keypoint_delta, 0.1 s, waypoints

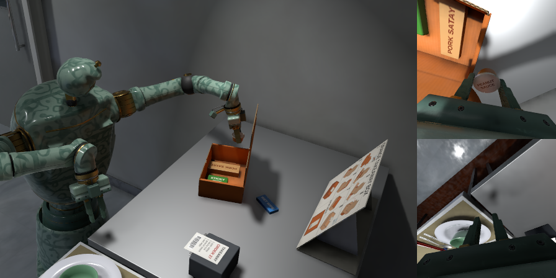R -296 886 903, 22 93 -31, 81 1 59, 26. L 179 867 1387, 27 96 -1, 7 -1 100, 52. Base. Camera 980, 3 54 84, 100 -6 0

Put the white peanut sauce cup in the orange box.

R500500500500500500500500500 L482490428510501477482499491 B500499500
